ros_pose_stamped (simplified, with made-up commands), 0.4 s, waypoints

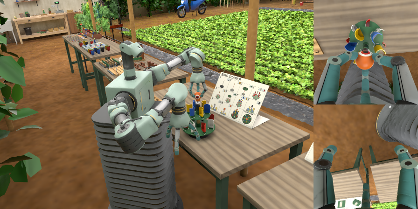R 368 -291 277, 1 0 -100, -1 100 0, 142, tips 0 -82 147, 71 41 147, -71 41 147. L 355 238 280, 0 2 -100, 93 -37 -1, 36, tips 0 24 145, 24 -14 146, -22 -14 145. Base. Camera 630 -1276 942, -31 85 -42, 95 30 -9
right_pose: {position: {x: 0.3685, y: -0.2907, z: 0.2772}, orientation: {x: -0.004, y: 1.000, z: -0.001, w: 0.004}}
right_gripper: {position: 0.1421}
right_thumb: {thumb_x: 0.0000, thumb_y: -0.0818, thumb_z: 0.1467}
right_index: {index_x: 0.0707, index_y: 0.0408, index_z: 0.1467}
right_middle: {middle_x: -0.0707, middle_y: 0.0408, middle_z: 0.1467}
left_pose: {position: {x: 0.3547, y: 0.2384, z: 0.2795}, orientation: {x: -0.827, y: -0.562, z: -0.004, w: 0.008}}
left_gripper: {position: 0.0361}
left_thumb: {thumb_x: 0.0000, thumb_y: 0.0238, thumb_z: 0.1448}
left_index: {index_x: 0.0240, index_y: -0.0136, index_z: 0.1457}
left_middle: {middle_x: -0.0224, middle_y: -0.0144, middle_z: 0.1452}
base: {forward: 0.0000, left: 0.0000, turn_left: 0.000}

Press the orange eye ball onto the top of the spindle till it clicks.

right_pose: {position: {x: 0.3682, y: -0.2907, z: 0.2773}, orientation: {x: -0.004, y: 1.000, z: -0.001, w: 0.004}}
left_pose: {position: {x: 0.3547, y: 0.2380, z: 0.2692}, orientation: {x: -0.827, y: -0.562, z: -0.004, w: 0.007}}
left_gripper: {position: 0.0216}
left_thumb: {thumb_x: 0.0000, thumb_y: -0.0122, thumb_z: 0.1228}
left_index: {index_x: -0.0220, index_y: 0.0133, index_z: 0.1027}
left_middle: {middle_x: 0.0219, middle_y: 0.0106, middle_z: 0.1053}
